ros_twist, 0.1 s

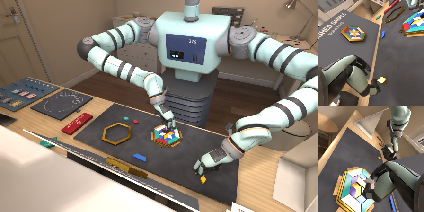R 404 36 53, 3 3 -100, 53 85 4, 6, tips 15 25 90, 15 50 92, 5 38 53. L 548 225 54, 2 -3 -100, -65 76 -4, 15, tips 14 -21 91, 15 -58 92, 5 -37 62. Base. Camera 891 210 543, -74 -33 -59, -41 91 1

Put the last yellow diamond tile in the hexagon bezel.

right_twist: {linear: {x: -0.026, y: -0.005, z: 0.004}, angular: {x: 0.01, y: -0.01, z: -0.04}}
right_gripper: {position: 0.000}
right_thumb: {thumb_x: 0.000, thumb_y: 0.000, thumb_z: 0.000}
right_index: {index_x: 0.000, index_y: 0.000, index_z: 0.000}
right_middle: {middle_x: 0.000, middle_y: 0.000, middle_z: 0.000}
left_twist: {linear: {x: 0.000, y: 0.000, z: 0.000}, angular: {x: 0.00, y: 0.00, z: 0.00}}
left_gripper: {position: 0.015}
left_thumb: {thumb_x: 0.000, thumb_y: 0.000, thumb_z: 0.000}
left_index: {index_x: 0.000, index_y: 0.000, index_z: 0.000}
left_middle: {middle_x: 0.000, middle_y: 0.000, middle_z: 0.000}
cmd_vel: {linear: {x: 0.000, y: 0.000}, angular: {z: 0.00}}
